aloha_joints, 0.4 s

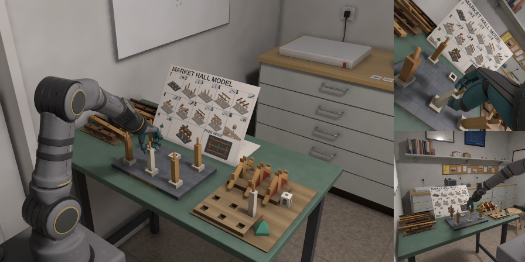R joints -1 11 20 116 -46 23 62, 505 128 120, 3 3 -100, 100 -7 3, 27, tips 13 20 105, 17 59 105, 3 59 105. Torso joints 507. Base. Camera -295 -701 803, 69 54 -48, 62 -79 0
[-0.014, 0.194, 0.348, 2.017, -0.807, 0.409, 1.077, 0.33, 0.013, 0.020, 0.105, 0.017, 0.059, 0.105, 0.003, 0.059, 0.105, 0.507, 0.000, 0.000, 0.000]

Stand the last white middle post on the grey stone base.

[0.130, 0.081, 0.393, 1.970, -0.460, 0.483, 0.672, 0.34, 0.013, 0.019, 0.105, 0.018, 0.060, 0.105, 0.003, 0.059, 0.105, 0.507, 0.000, 0.000, 0.001]
